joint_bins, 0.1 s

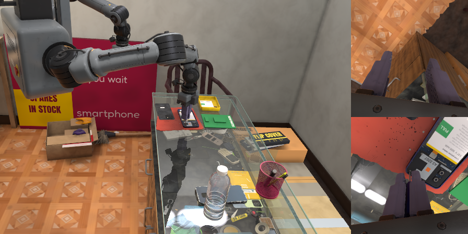R joints 115 39 -129 95 -66 17 -145, 528 -285 1019, 0 0 -100, 95 32 0, 9. L joints 122 42 -127 109 -69 18 63, 475 252 1061, 0 -1 -100, 100 0 0, 50. Torso joints 460. Base. Camera -258 -1244 1723, 52 69 -50, 82 -56 9

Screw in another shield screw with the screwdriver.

125 129 133 125 124 126 157 0 128 128 128 128 128 128 128 136 128 128 128 128
